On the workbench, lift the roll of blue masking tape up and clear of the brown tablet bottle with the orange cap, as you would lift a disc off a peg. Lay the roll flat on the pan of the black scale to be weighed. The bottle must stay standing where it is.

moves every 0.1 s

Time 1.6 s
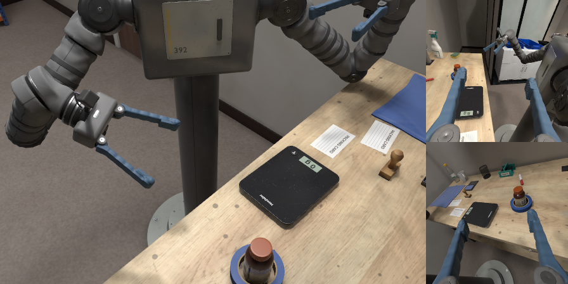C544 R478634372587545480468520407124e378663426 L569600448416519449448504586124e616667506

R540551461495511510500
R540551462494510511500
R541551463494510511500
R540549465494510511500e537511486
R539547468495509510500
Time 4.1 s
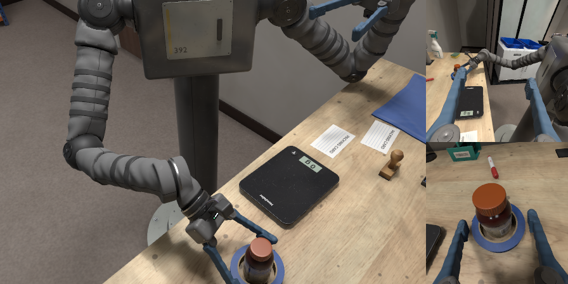C544 R524680337568560457447500415124e417669412 L569600448416519449448504586124e616667506

R505503496
hold
hold
hold
R500501500501500500460
R500501500501500500460
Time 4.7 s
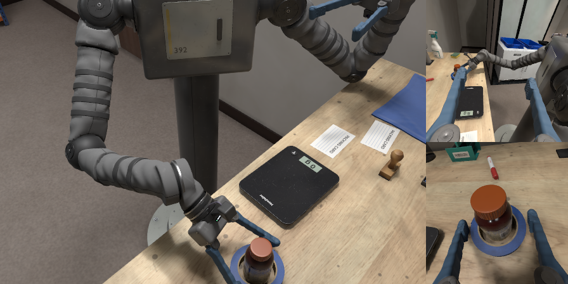C544 R525680336568560457447500415124e419669412 L569600448416519449448504586124e616667506

R500500500500500500460
R500500500500500500460
R500500500500500500490
R499500500500500501490
R499500500500500501490
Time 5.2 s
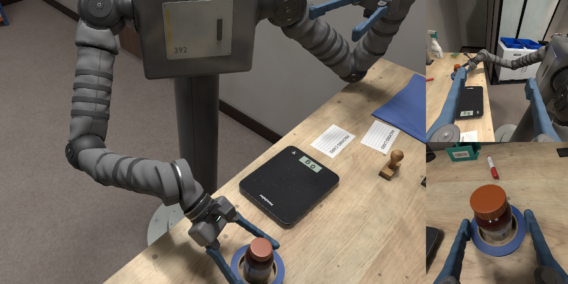C544 R525680336568560458447500415112e419669412 L569600448416519449448504586124e616667506

hold
R500500500500500500500
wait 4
R500494500
R500487501e495491492
R500475500e492482485
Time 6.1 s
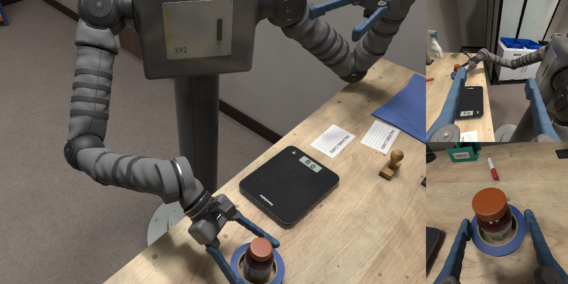C544 R525678336567560457447500415111e418668411 L569600448416519449448504586124e616667506

R500465500e492477482
R500455500e495473479
R500447500e492464475
R501440501e493459473
R502436504500499500500
